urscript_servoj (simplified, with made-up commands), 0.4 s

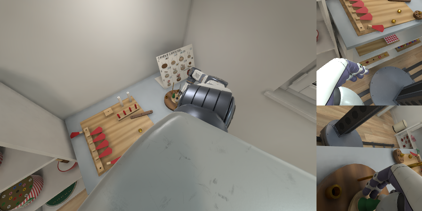R joints -11 59 12 37 95 -98 -172, 211 -658 818, 27 7 -96, -29 96 -1, 29, tips 15 24 125, 23 66 125, 6 69 125, -10 41 63, -22 40 56. L joints -57 39 48 133 95 -92 -11, 152 332 1006, -57 -36 -74, -79 49 37, 96, tips 15 12 123, 21 -106 124, 4 -106 125, -13 -107 122, -28 -104 102. Torso joints 821. Base. Head -58 55. Camera 89 -62 1521, 30 -49 -82, -85 -53 0
right: servoj([-0.1997, 1.0296, 0.2133, 0.6444, 1.6514, -1.7089, -2.9962])
right: rq_move(179)
right: set_thumb([0.015, 0.024, 0.125])
right: set_index([0.023, 0.066, 0.125])
right: set_middle([0.006, 0.069, 0.125])
right: set_ring([-0.010, 0.041, 0.063])
right: set_little([-0.022, 0.040, 0.056])
left: servoj([-0.9945, 0.6790, 0.8358, 2.3153, 1.6496, -1.5996, -0.1926])
left: rq_move(0)
left: set_thumb([0.015, 0.012, 0.123])
left: set_index([0.021, -0.106, 0.124])
left: set_middle([0.004, -0.106, 0.125])
left: set_ring([-0.013, -0.107, 0.122])
left: set_little([-0.028, -0.104, 0.102])
set_torso([0.821])
set_base([0.000, 0.000, 0.0000])
set_head([-1.0131, 0.9583])

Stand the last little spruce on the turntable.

right: servoj([-0.3405, 1.0576, 0.3158, 0.7772, 1.7058, -1.7229, -2.9228])
right: rq_move(175)
right: set_thumb([0.015, 0.024, 0.124])
right: set_index([0.024, 0.070, 0.126])
right: set_middle([0.007, 0.070, 0.125])
right: set_ring([-0.010, 0.040, 0.066])
right: set_little([-0.021, 0.040, 0.059])
left: servoj([-0.9957, 0.6774, 0.8370, 2.3148, 1.6498, -1.6000, -0.1950])
set_base([0.000, 0.000, -0.0002])
set_head([-1.0114, 0.9584])
